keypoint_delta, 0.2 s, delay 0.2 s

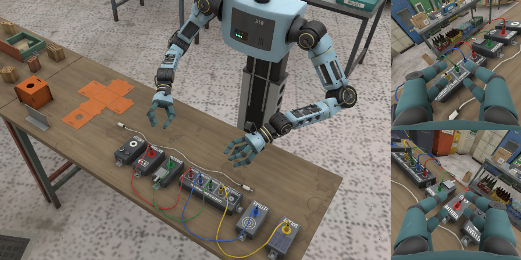R -146 1046 1054, -7 40 -91, -93 -35 -8, 30, tips 18 -23 131, 19 23 131, -19 23 131, -19 -23 131. L 132 1046 872, -82 39 -42, -30 33 90, 30, tips 19 23 131, 19 -23 131, -19 -23 131, -19 23 131. Base. Camera 1194, 0 72 70, 100 0 0

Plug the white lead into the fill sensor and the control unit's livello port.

R462478517492549535507543520t500500500i500500500m500500500r500500500 L496473492540564524516550515i500500500m500500500r500501500 B500500500
